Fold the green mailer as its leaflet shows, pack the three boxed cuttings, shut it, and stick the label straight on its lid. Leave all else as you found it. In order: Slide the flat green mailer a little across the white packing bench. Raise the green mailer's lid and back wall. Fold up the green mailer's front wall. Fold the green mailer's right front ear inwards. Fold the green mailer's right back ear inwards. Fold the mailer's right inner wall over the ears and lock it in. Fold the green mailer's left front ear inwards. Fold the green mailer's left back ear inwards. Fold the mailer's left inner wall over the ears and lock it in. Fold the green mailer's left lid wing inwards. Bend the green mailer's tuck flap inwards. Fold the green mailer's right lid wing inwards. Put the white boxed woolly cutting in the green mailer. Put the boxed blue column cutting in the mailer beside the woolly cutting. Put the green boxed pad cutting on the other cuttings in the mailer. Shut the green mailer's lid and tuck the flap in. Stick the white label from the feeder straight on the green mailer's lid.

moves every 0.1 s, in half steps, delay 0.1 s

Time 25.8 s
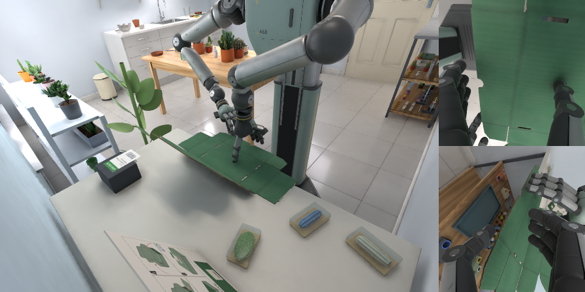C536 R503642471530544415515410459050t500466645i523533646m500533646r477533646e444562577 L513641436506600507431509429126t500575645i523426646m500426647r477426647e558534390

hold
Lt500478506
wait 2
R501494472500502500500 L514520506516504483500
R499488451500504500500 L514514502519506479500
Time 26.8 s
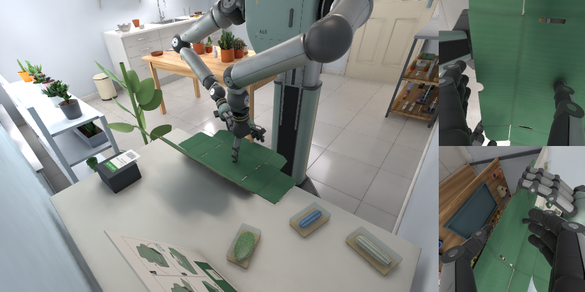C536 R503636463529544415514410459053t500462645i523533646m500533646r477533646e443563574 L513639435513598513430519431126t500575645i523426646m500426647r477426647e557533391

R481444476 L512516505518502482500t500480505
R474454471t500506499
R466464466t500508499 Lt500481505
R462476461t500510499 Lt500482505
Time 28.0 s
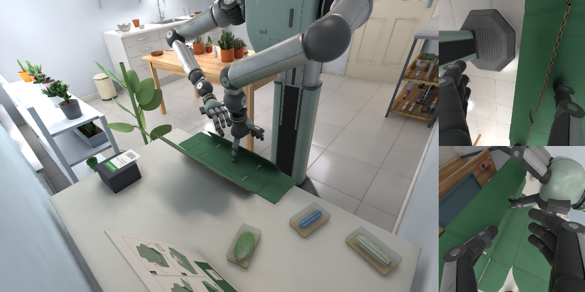C536 R489624449529543415514410459045t500470644i523533646m500533646r477533646e438555570 L513638435516597516431523432126t500574645i523426646m500426647r477426647e556533391

R533504533t500498501 Lt500484505
R534510532t500496501 Lt500485505
R533520530t500495501e505510504
R527528531501498502500t500495501 Le483512511
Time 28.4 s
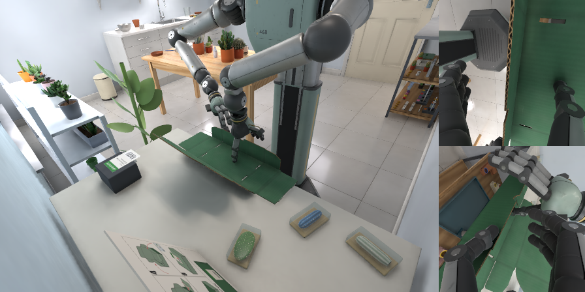C536 R496625456529544415514410459045t500470644i523533646m500533646r477533646e439556574 L513638435517597517431523432126t500575645i523426646m500426647r477426647e556533391

R503528537506484504500t500495501
R477528548514472506500
R459528548518466509500t500498500
R458528542518468509500 Lt500485505
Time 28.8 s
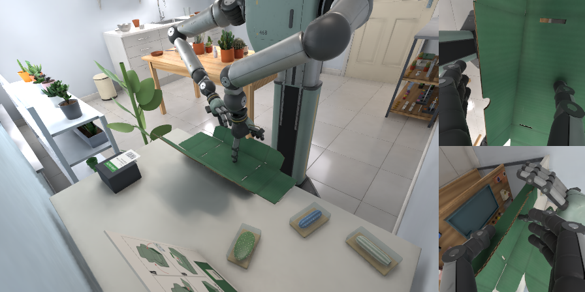C536 R495632466538550423523414455050t500465645i523533646m500533646r477533646e439552577 L513638435517597517431523432126t500575645i523426646m500426647r477426647e556532391

R472518524512480505500
R490506507505492502500 L513520504511502487500
Rt500501500 Lt500486505
hold
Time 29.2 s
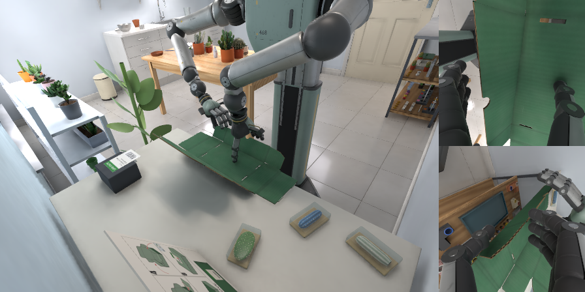C536 R490635470546557432532418453050t500465645i523533647m500533646r477533646e438548578 L513638435517597517431524432126t500575645i523426646m500426647r477426647e556532391

hold
hold
R485480483500496500500 Lt500486505
R471462465503494501500
R472464449513498507500 L513522504t500486505
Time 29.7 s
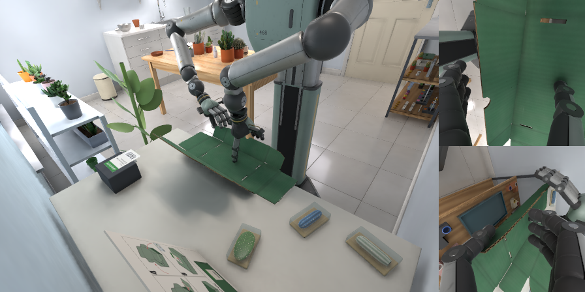C536 R487632468547557432533418453050t500465645i523533646m500533646r477533646e438547577 L513638435517597517431524432126t500575645i523426646m500426647r477426647e556532391

R485474436519502511500e476494436
R505480432514498511500 Lt500487505
R523486436508492507500
R538496451504488498500
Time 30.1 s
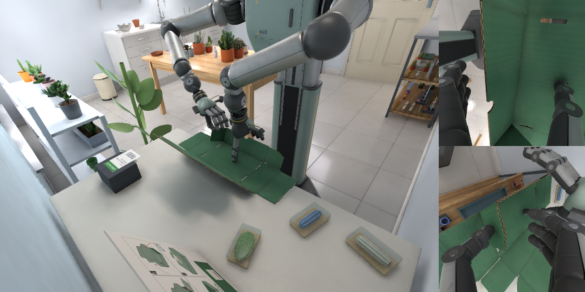C536 R486627455544566440538425446051t500464645i523533646m500533646r477533646e434546566 L513638435517597517431524432126t500576645i523426646m500426647r477426647e556532391

R546502463502488490500
R544508480498494483500
R537510492499498480500t500502499 Lt500488504
R518508500500500487500
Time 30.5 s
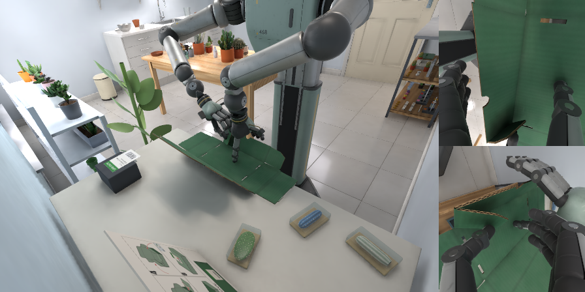C536 R495628448553563443535422448050t500465645i523533647m500533646r477533646e432550555 L513638435517597517431524432126t500575646i523426646m500426647r477426647e556532391

R500500500499500498500
R467488506500502513500 Lt500489504
R439482518501506524500
R434488538501510520500t500499501e501464554
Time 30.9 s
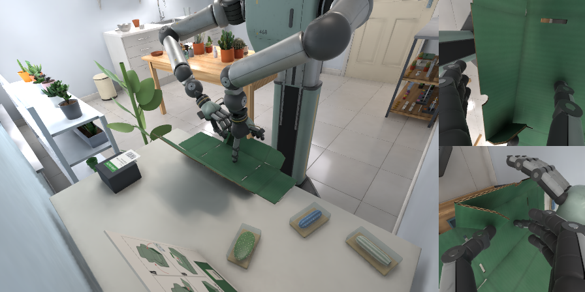C536 R491626449551564442537423447049t500467644i523533646m500533646r477533646e432550556 L513638435517597517431524432126t500576645i523426646m500426647r477426647e556532391

R446498553499510507500e507468566
R470500538498508501500
R491500514
Lt500489503
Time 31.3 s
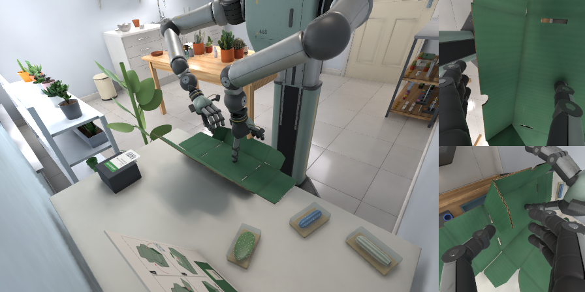C536 R481626458543567439538425445050t500466645i523533647m500533646r477533646e434544567 L513638435517597517431524432126t500576645i523426646m500426647r477426647e556532391

hold
R501500497
Lt500489504
Li500503500m500501499r500501499
Li500514504m500514504r500514504
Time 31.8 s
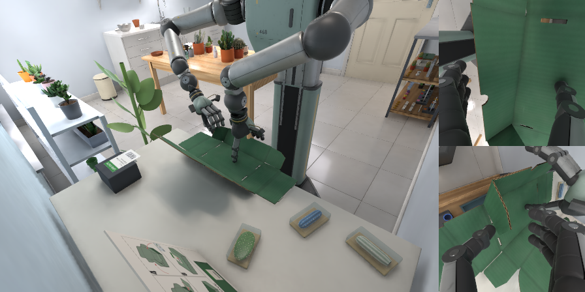C536 R481626458543567439538425445050t500466645i523533646m500533646r477533646e434544567 L513638435517597517431524432126t500576644i523426646m500426647r477426647e556532391

Li500514504m500514504r500514504
Li500514504m500514504r500514504
Li500514503m500514503r500514503
Li500515502m500515502r500515502
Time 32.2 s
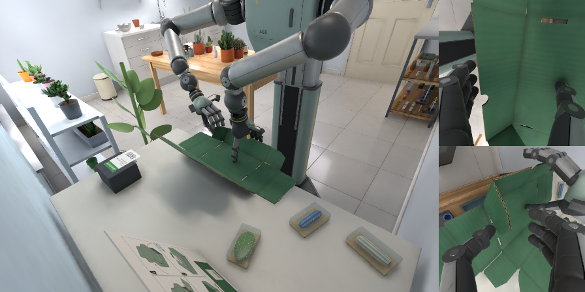C536 R481626458543567439538425445050t500466645i523533647m500533646r477533646e434544567 L513638435517597517431524432119t500577644i523440650m500440650r477440650e556532391

L511520503i500515501m500515501r500515501
Li500515501m500515501r500515501
Li500514500m500514500r500514500
Li500514499m500514499r500511499
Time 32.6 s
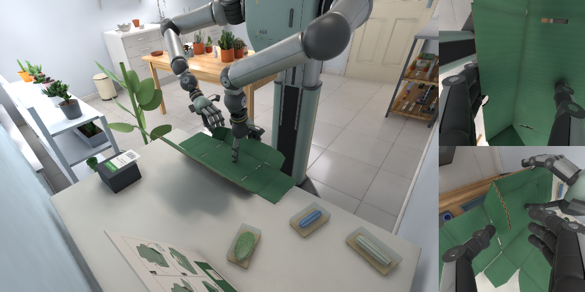C536 R481626457543567439538425445050t500466645i523533646m500533646r477533646e434544567 L513638436517597517431524432102t500576645i523457652m500457652r477458652e556532391

L510520502510502488500i500514499m500514499
Li500514498m500514498r500505498
Li500512497m500514497r500505498
Li500508498m500514497r500505498
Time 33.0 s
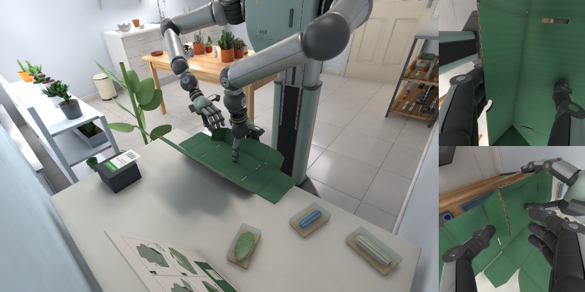C536 R481626458543567439538425445050t500466645i523533646m500533646r477533646e434544567 L513638435518597517431525432085t500576645i523473651m500473651r477469651e556532392

Lm500514496r500505498
hold
hold
hold
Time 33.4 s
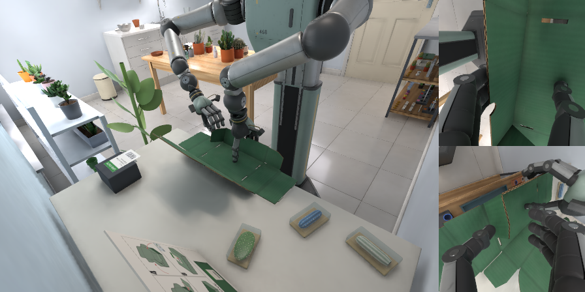C536 R481626458543567439538425445050t500466645i523533647m500533646r477533646e434544567 L513638435517597517431525432071t500576645i523480649m500487648r477475649e556532392

hold
R470498507490478516500
R438496511480456531500 L511518503
R427498506477450534500
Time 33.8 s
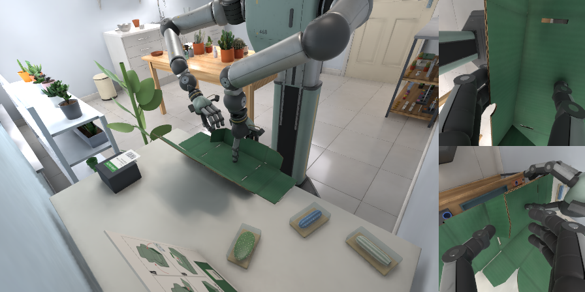C536 R479626458544567440545426450050t500466645i523533647m500533646r477533646e434543568 L513638435517597517431524432070t500576645i523481649m500488647r477475649e556532392

R427504497478450536500
R429510489476450537500
R430516482476448537500
R432522472476450537500
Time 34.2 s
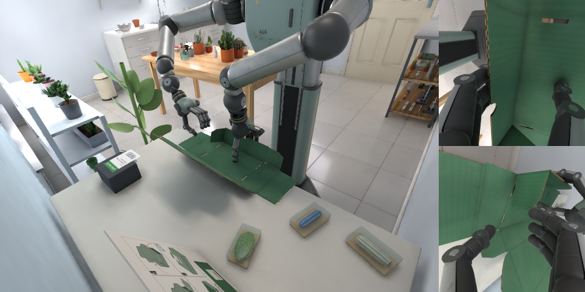C536 R462627458547569445576437486050t500466645i523533647m500533646r477533646e432540565 L513638435518597517431525432070t500576645i523481649m500488647r477475649e556532392

R436528463480454535500e487496430
R449534450487470523500
R466532434494488510500
R506522436
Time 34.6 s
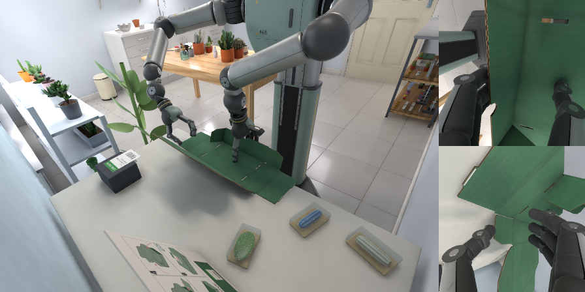C536 R448633450548572450587456521050t500466645i523533647m500533646r477533646e430540551 L513638435518597517431525432070t500576645i523481649m500488647r477475649e556532392

R536506448501502502500
R544494468507510496500
R537484485513518491500
R534474496519530481500
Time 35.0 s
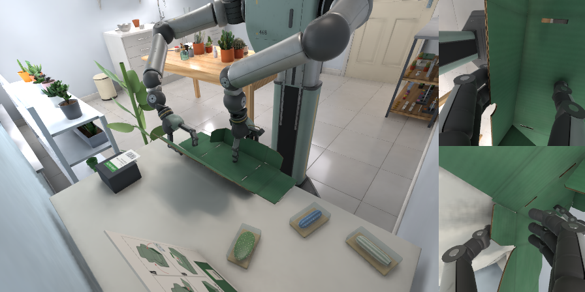C536 R453635439547573451588456519050t500466645i523533647m500533646r477533646e430544541 L513638435518597517431525432070t500576645i523481649m500488647r477475649e556532392

R534468500523544475500
R540468500523554470500
R548470493519558468500e503506532
R553476480515548477500
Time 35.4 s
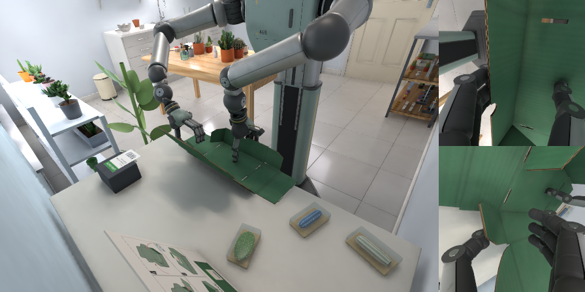C536 R460629439545573448579440485051t500464645i523533647m500533646r477533646e430545546 L513638435518597517431525432070t500576645i523481649m500488647r477475649e556532392

R552486469511534487500t500502499
R548498457503522496500
R538508451493514504500
R523514457486508507500
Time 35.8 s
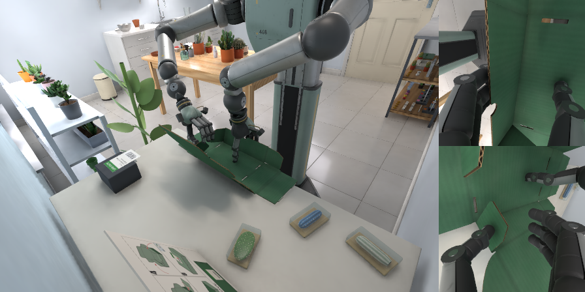C536 R471626432537572442564434460051t500464645i523533647m500533646r477533646e431547544 L513638435518597517431525432070t500576645i523481649m500488647r477475649e556532392

R512518467485504510500t500502500
R505512484490502507500
R499500503498500501500
R489482535510496493500
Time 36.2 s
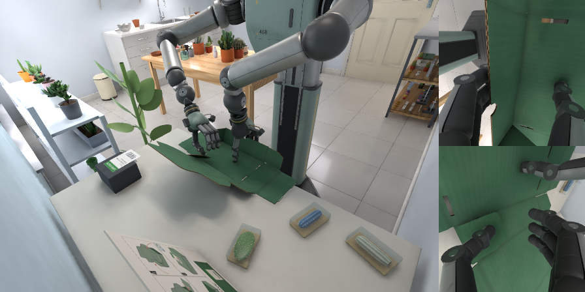C536 R474629425531568434566434463049t500466645i523533647m500533646r477533646e432552541 L513638435518597517431525432070t500576645i523481649m500488647r477475649e556532392

R477470561519492488500
R461478568512484494500t500499500
R449492567500482500500e496470549
R464494584494494505500e504472581
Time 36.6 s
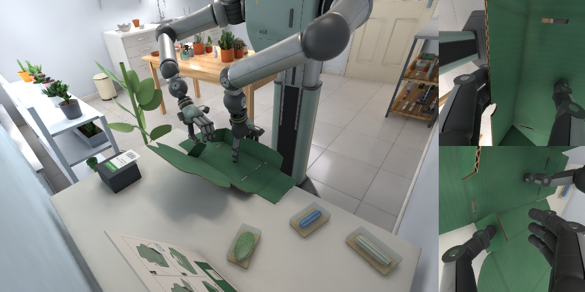C536 R469625436538572442565434462048t500467645i523533647m500533646r477533646e431546548 L513638435518597517431525432070t500576644i523481649m500488647r477475649e556532392

R491490601494510510500
R511500609492518511500
R517512608492520511500
R521526602492518511500
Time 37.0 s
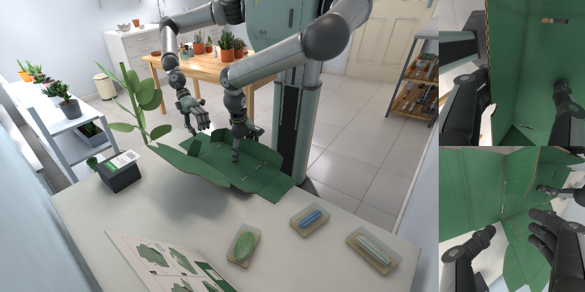C536 R465624457531571437567437462049t500466645i523533647m500533646r477533646e434541571 L513638435518597517431525432070t500576645i523481649m500488647r477475649e556532392

R521536597491518509500
R522548595491520509500
R521558588492520511500
R517568581492520511500
